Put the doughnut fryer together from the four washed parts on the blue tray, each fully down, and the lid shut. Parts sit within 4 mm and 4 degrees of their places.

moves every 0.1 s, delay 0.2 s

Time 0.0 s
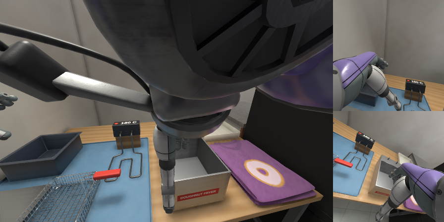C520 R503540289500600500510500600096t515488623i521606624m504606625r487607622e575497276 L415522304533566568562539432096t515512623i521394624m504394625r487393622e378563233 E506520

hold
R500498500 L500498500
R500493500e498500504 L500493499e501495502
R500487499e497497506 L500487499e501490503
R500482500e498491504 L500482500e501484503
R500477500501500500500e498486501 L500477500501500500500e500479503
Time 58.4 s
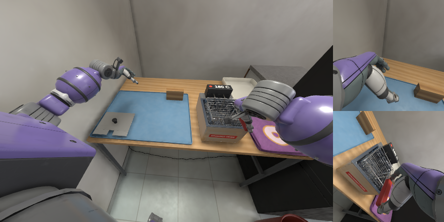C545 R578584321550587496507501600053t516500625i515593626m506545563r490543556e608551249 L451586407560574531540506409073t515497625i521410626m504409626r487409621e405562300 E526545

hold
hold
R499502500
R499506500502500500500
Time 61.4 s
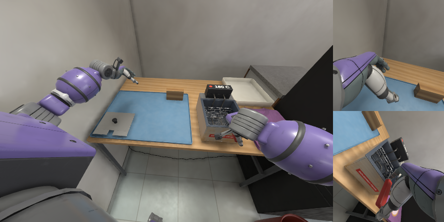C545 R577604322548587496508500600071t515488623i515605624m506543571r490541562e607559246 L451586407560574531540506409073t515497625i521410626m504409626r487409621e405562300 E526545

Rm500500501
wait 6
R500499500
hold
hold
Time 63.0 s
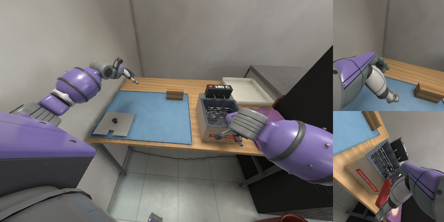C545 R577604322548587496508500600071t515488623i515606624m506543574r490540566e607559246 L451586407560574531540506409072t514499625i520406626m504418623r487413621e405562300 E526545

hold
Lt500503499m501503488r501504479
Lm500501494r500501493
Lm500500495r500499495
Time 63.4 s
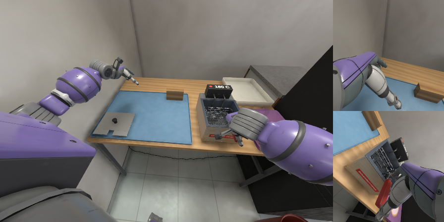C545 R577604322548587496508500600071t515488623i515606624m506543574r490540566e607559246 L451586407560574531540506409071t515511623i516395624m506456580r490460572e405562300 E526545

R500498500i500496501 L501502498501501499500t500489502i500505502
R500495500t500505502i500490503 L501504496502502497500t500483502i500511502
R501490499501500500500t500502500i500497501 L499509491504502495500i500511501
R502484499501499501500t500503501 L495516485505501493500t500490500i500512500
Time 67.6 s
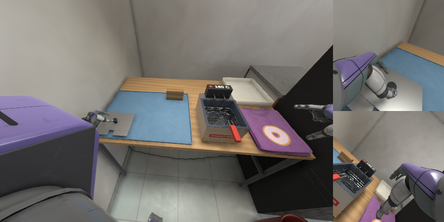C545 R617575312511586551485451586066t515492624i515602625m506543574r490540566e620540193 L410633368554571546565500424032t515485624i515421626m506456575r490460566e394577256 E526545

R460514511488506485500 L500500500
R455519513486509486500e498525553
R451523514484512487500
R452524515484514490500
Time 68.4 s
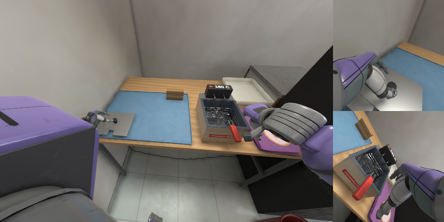C545 R582591321547588505501494600066t515492624i515602625m506543574r490540566e610559239 L410633368554571546565500424032t515485624i515421626m506456575r490460566e394577256 E526545

R491506503496504499500
hold
hold
hold
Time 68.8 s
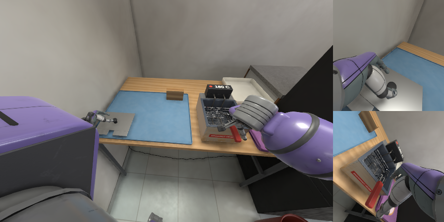C545 R577595322549587495509501600066t515492624i515602625m506543574r490540566e605561248 L410633368554571546565500424032t515485624i515421626m506456575r490460566e394577256 E526545

hold
hold
R501500500
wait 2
R500504500
R500508499e501500498
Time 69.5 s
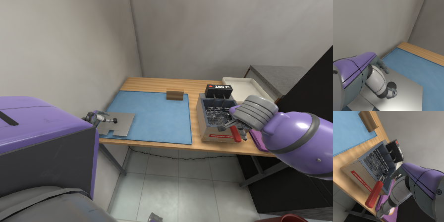C545 R577595322548587495509501600066t515492624i515602625m506543574r490540566e605561247 L410633368554571546565500424032t515485624i515421626m506456575r490460566e394577256 E526545

R501513499
R502516499
R501518499
R501516499
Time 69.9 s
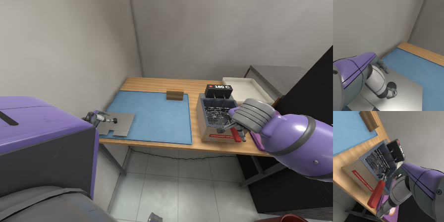C545 R578599322549587495508501600066t515492624i515602625m506543574r490540566e605563246 L410633368554571546565500424032t515485624i515421626m506456575r490460566e394577256 E526545

R501512499501500501500
R501506500
R500502500500500500500
R500501500
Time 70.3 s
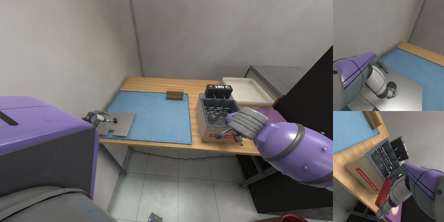C545 R578605322548588495509501600066t515492624i515602625m506543574r490540566e605565244 L410633368554571546565500424032t515485624i515421626m506456575r490460566e394577256 E526545

hold
hold
Rt500505500i500493501
Rt500511500i500487500
Rt500511500
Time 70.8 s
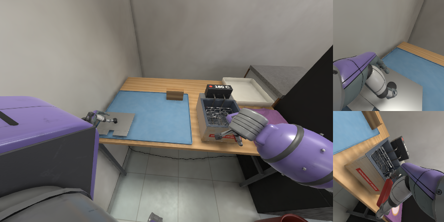C545 R578605322548588495509501600064t515493625i515601625m506543574r490540566e605565244 L410633368554571546565500424032t515485624i515421626m506456575r490460566e394577256 E526545

Rt500506502i500493502
Rt501522503i501477503m500500497r500500498
Rt502540500i503460499r500500497
Rt503546497i504456496m500500497
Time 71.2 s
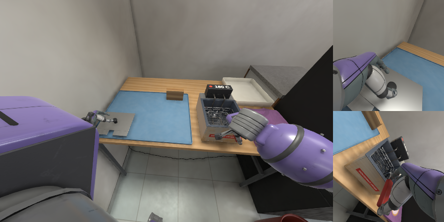C545 R578605322548588496508500600056t514498625i514594626m506543574r490540565e605565244 L410633368554571546565500424032t515485624i515421626m506456575r490460566e394577256 E526545

Ri504456495m500500497r500500497
Rm500500497r500500497
Rm500500497
Rm500500497r500501497
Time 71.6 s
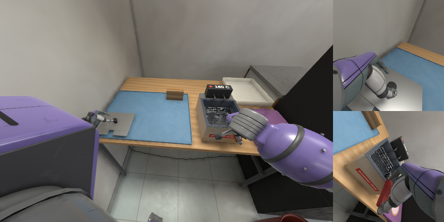C545 R578605322548588496509500600054t515499626i515593627m506544569r490540561e605565244 L410633368554571546565500424032t515485624i515421626m506456575r490460566e394577256 E526545

hold
Rt502545496m500500497r500501497
hold
R500501500m500500497r500501498
R500499500
R500497500
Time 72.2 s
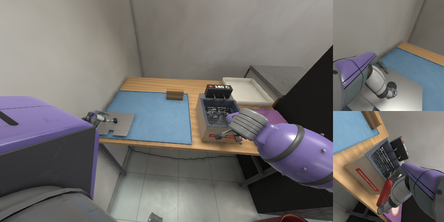C545 R578605322548588496509500600054t515500626i515593627m506544564r490542557e605565244 L410633368554571546565500424032t515485624i515421626m506456575r490460566e394577256 E526545

R500496500m500502499r500501499
R500496500
hold
hold
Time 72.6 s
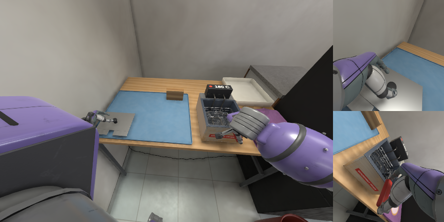C545 R578603321548588495509501600054t515500626i516593627m506545563r490543556e605565245 L410633368554571546565500424032t515485624i515421626m506456575r490460566e394577256 E526545

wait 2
R499500501t504544496
R499501501501500501500
R499502500
R500503500
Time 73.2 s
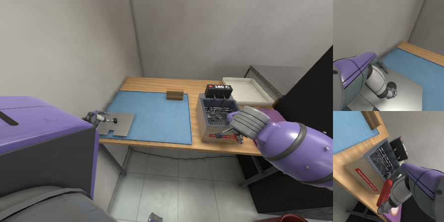C545 R578603322548588495509501600054t515500626i516593627m506545563r490543555e605565245 L410633368554571546565500424032t515485624i515421626m506456575r490460566e394577256 E526545

R500503500
R500503500
hold
R500502500500499501500
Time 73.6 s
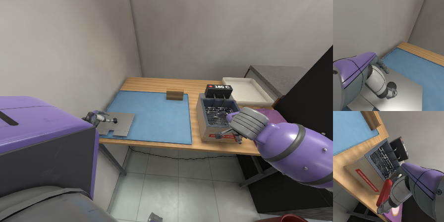C545 R578604322547588496509500600054t516500626i516593627m506545563r490543555e605565244 L410633368554571546565500424032t515485624i515421626m506456575r490460566e394577256 E526545

hold
R500501500500500500500
R500501500
hold
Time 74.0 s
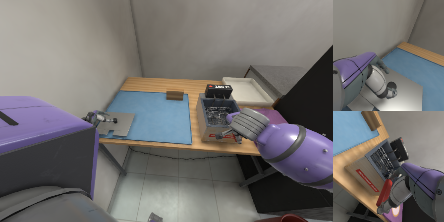C545 R578605322547588496508500600055t516500626i516593627m506545563r490543555e605565244 L410633368554571546565500424032t515485624i515421626m506456575r490460566e394577256 E526545

hold
hold
hold
R500502499
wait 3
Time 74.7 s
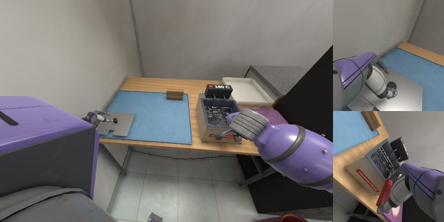C545 R578605322547588497508499600054t516500626i516593627m506545563r490543555e605566244 L410633368554571546565500424032t515485624i515421626m506456575r490460566e394577256 E526545

Rt501523501i500477501
R501501499t499500500i500499500
Rt500499500i500501500
Rt500498500i500501500
Ri501501500
Rt501499500i501501500
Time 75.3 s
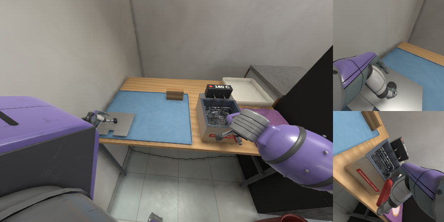C545 R578605321547588497508500600059t515497625i515596626m506545563r490543555e605566244 L410633368554571546565500424032t515485624i515421626m506456575r490460566e394577256 E526545

Rt500494498i500507498m500499504r500499504
Rt500493498i500509498m500498507r500499505
Rt499493498i500510497m500498507r500499506
Ri500507497m500499507r500499506
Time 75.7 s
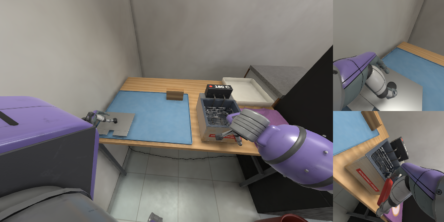C545 R578605321547588496508500600066t516492624i515602625m506544566r490542559e605566244 L410633368554571546565500424032t515485624i515421626m506456575r490460566e394577256 E526545

Rm500500505r500499505
Rt500499500i500499501r500499504
R500499501
Ri501500500m500500501
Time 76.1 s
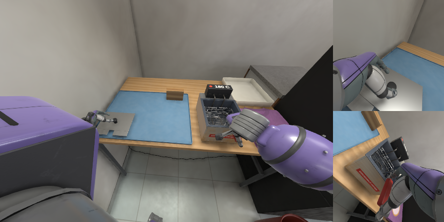C545 R578605321547588496508500600071t515488623i515606624m506543573r490541565e605566244 L410633368554571546565500424032t515485624i515421626m506456575r490460566e394577256 E526545

R500499500i500499500
hold
hold
Ri500501500
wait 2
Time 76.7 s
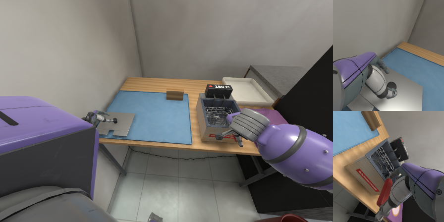C545 R578605322547588496508500600072t515488623i515605623m506543574r490540566e605565244 L410633368554571546565500424032t515485624i515421626m506456575r490460566e394577256 E526545

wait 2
R500499500
hold
R500498500
R500499500
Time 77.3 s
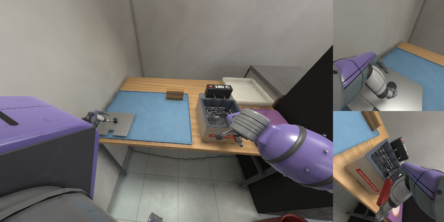C545 R578604322547588496508500600072t515488623i515606624m506543574r490540566e605565244 L410633368554571546565500424032t515485624i515421626m506456575r490460566e394577256 E526545

hold
hold
R500497500t500502501i500499501
R500493500t500512503i500490503m500500499r500500499
R502486499501500501500t500503501i500498501m500501500r500499500
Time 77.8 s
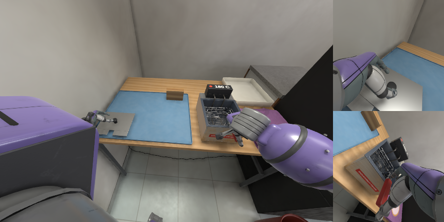C545 R578604321547588496508500600072t515488623i515606624m506543574r490540566e605565244 L410633368554571546565500424032t515485624i515421626m506456575r490460566e394577256 E526545

R506481498503499503500t500508502i500493502m500501500r500499500
R515478495506498506500t500497499i500503499m500500501r500500501e517487480
R527478492510498508500e524485463
R539482488515497512500
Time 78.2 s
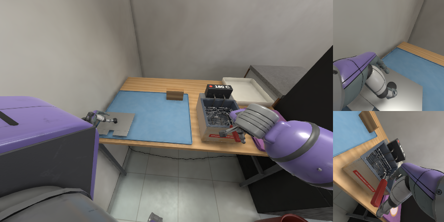C545 R580597321544590500507497600061t515495625i515599626m506544574r490540566e609561240 L410633368554571546565500424032t515485624i515421626m506456575r490460566e394577256 E526545

R548486485519495516500
R553490484520494517500
R554493484521494517500
R555497484522494517500
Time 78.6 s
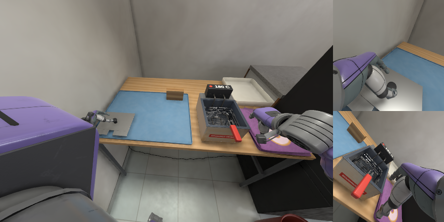C545 R597590317525594524504475597064t515492624i515599626m506544575r490540566e619554210 L410633368554571546565500424032t515485624i515421626m506456575r490460566e394577256 E526545

R553501484521495517500
R540501488516496513500
R523501494510498507500
R517501497507499505500 L500500500
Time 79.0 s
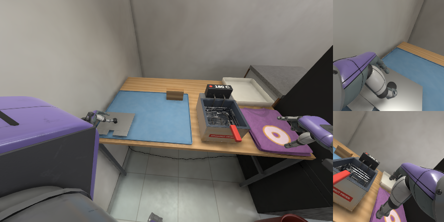C545 R618589311500586551507449586064t515492624i515599626m506544575r490540566e619544192 L410633368554571546564500424032t515485624i515421626m506456575r490460566e394577256 E526545

R516502497506499505500 L500500500
R518501495506498505500
R516503494506498505500
R513503495505498505500
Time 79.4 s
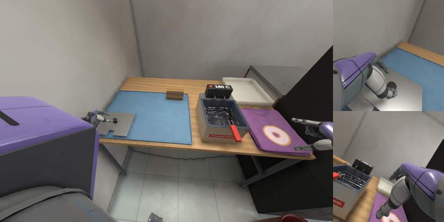C545 R626589309492579561509440579064t515492624i515599626m506544575r490540566e620539193 L410633368554571546565500424032t515485624i515421626m506456575r490460566e394577256 E526545

R508503498503499503500 L500500500500499500500
hold
hold
hold
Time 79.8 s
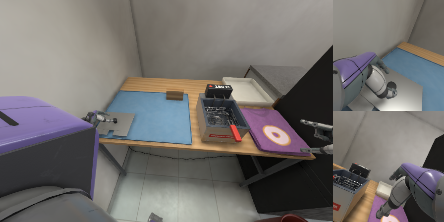C545 R630590308486574565511435576064t515492624i515599626m506544575r490540566e620540194 L410633368554571546565500424032t515485624i515421626m506456575r490460566e394578256 E526545

hold
hold
L501504501t500497500i500503499m500500499
L502507502t501488499i501511498m500500498r500500498
L504511503t500495500i500504500m500500499r500500499
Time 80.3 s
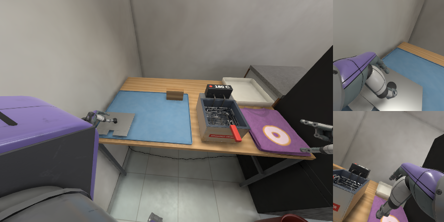C545 R630590308486574565511435576064t515492624i515599626m506544575r490540566e620540194 L410633368554571546565500424032t515485624i515421626m506456575r490460566e395578256 E526545

L505515504t501488498i501511498m500500498r500500498
L505516504t499505501i499495501m500500501r500500501
L504514504
L503510503
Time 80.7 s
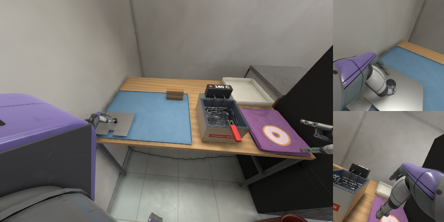C545 R630590308486574565511436576064t515492624i515599626m506544575r490540566e620540194 L412638369554571546565500424017t516475623i516431624m506456573r490460565e397582258 E526545

L502506501t500503500
hold
L500501500
hold
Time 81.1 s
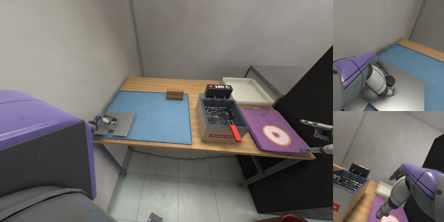C545 R630590308486574565511436576064t515492624i515599626m506544575r490540566e620540193 L413642370554571546565500424028t515482625i515424626m506456574r490460566e399583259 E526545

hold
Lt500496500i500503500
Lt500491500i500509500
Lt500487500i500513500
Lt500491500i500510500
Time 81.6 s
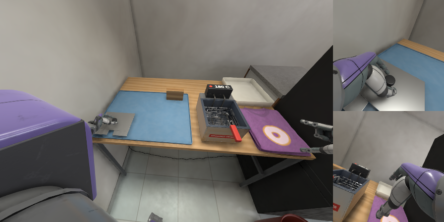C545 R630590308486574565511436576064t515492624i515599626m506544575r490540566e620540194 L413642371554571546565500424023t515479625i515427626m506456574r490460566e399583260 E526545

Lt501490497i501511497m500500499r500500499
Lt502475491i504525490m500500497r500500497
Lt505461482i507538481
Lt505459481i507538480m500500497r500500497
L500499500t505458480i507539480m500500497r500500497
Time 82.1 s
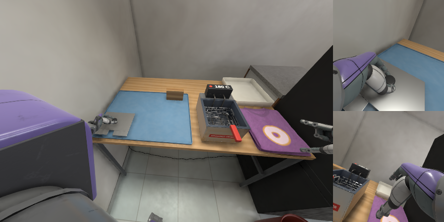C545 R630590308486574565511436576064t515492624i515599626m506544575r490540566e620540193 L413642371553571546565500424014t515473624i515434625m506456572r490460564e399583260 E526545

L500497500m500500497
L501494500m500500497r500500497
L503490500m500500497r500499497
L507487499
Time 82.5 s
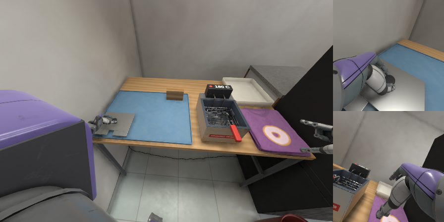C545 R630590308486574565511436576064t515492624i515599626m506544575r490540566e620540193 L413641370554571546565500424012t515472624i516433625m506456569r490460561e399583259 E526545

L514484499m500500497r500499497
L521481499
L529479498m500500497r500499498
L537478497e512512495
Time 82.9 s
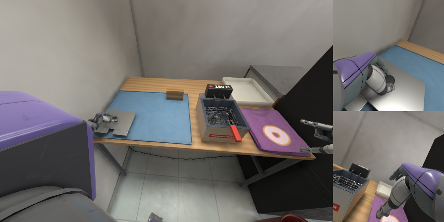C545 R630590308487574565511435576064t515492624i515599626m506544575r490540566e620540193 L417636370553571546565500424012t514472624i516433625m506456565r490458557e401586256 E526545

L543478497e516515497
L548479497
L552481497
L551481497
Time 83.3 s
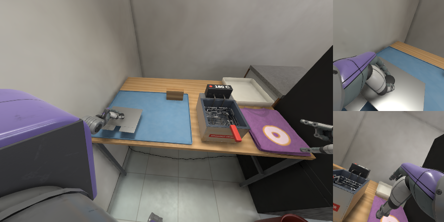C545 R630590308487574565511436576064t515492624i515599626m506544575r490540566e620540193 L434626369553571546565500424012t514472624i516433625m506456563r490458556e409593254 E526545

L551481496
L552481496e526514511
L552481496t508460480m500499499r500499500
L552480496
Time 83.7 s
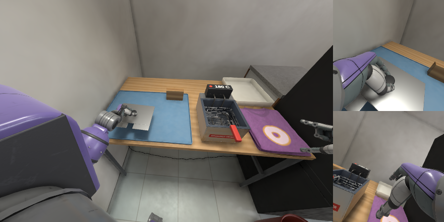C545 R630590308487574565511436576064t515492624i515599626m506544575r490540566e620540193 L456618367553571546566500424012t514472624i516433625m506456563r490458556e421600258 E526545

L552480496
L551481497
L551481497e535505518
L552480496e537503519
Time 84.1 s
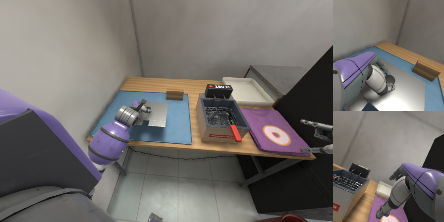C545 R630590308487574565511436576064t515492624i515599626m506544575r490540566e620539193 L479610366553571546565500424013t515472624i516433625m506455562r490457556e436605264 E526545

L552481496500501500500e537501519
L551482496e527496525
L551480496e520490533
L549482497e521487534
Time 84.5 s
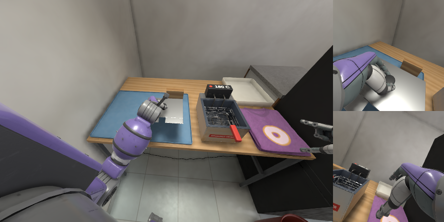C545 R630590308486575565511436576064t515492624i515599626m506544575r490540566e620540193 L502602364553571546565500424013t515472624i516433625m506455562r490457556e452605274 E526545

L552481497e524484536
L552481496e524480537
L551482496e525476536
L550484496e531477528
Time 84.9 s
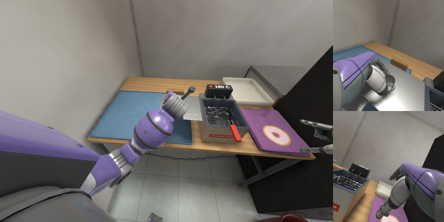C545 R630590308487574565511436576064t515492624i515599626m506544575r490540566e620540193 L525594363553571546565501424013t516472624i516433625m506455562r490457556e462599290 E526545

L551486496e540480516
L553490496e545483506
L554493496e545483500
L552498495e540480501
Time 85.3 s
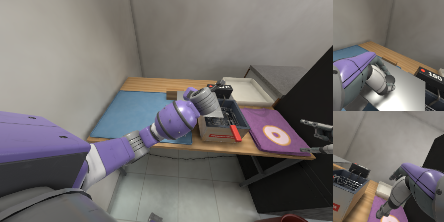C545 R630590308487575565511436576064t515492624i515599626m506544575r490540566e620540193 L547587361553571546565500424013t516472624i516433625m506455562r490457556e478589298 E526545

L547502496e531476506
L542505497e526475508
L534507498e522478506
L526507498e517482503
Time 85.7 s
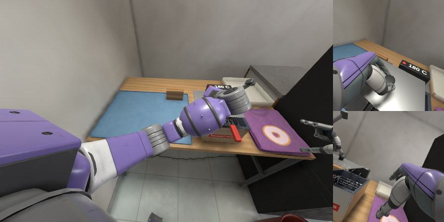C545 R630590308487574565511436576064t515492624i515599626m506544575r490540566e620540194 L569587360553571546565501424013t516472624i516433625m506455562r490457556e494579300 E526545

L519506498e513486502
L512505499e508491501
L505503499e503496500
Le501499500
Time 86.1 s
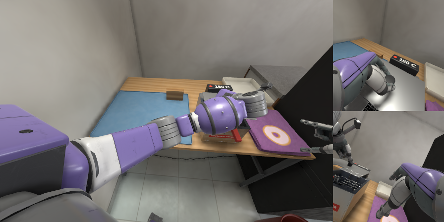C545 R630590308487574565511436576064t515492624i515599626m506544575r490540566e620540194 L580590359553571546565501424013t516472624i516433625m506455562r490457556e500573300 E526545

hold
hold
hold
L500501501
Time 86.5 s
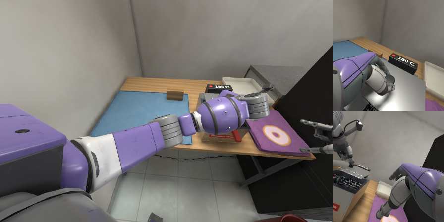C545 R630590308486574565511436576064t515492624i515599626m506544575r490540566e620540194 L581591359554571546565500424013t516472624i516433625m506455562r490457556e500573300 E526545

L500503501499500500500e500496504
L500508500499499500500e499494506
L500512500e499495505
L500517501499500501500e499497504
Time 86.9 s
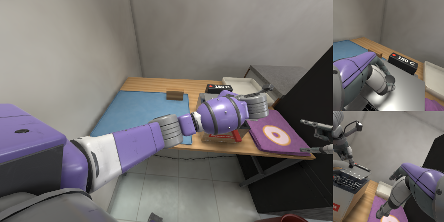C545 R630590308486574565511436576064t515492624i515599626m506544575r490540566e620540194 L581592359554571546565500424013t516472624i516433625m506455562r490457556e500572302 E526545

L500520500e499497503
L500520500e499498503
L500516500e500497503
L500512500e500498503
